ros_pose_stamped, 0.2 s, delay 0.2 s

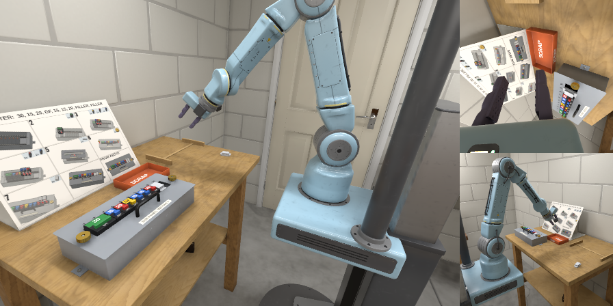R 539 72 1113, 61 9 -79, -78 -11 -62, 42. Camera 104 747 1325, 35 -86 -37, -91 -40 6
pose: {position: {x: 0.5389, y: 0.0716, z: 1.1127}, orientation: {x: -0.714, y: 0.620, z: -0.212, w: 0.247}}
gripper: {position: 0.0418}

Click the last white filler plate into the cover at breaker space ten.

pose: {position: {x: 0.5368, y: -0.0313, z: 1.0951}, orientation: {x: -0.738, y: 0.604, z: -0.254, w: 0.159}}
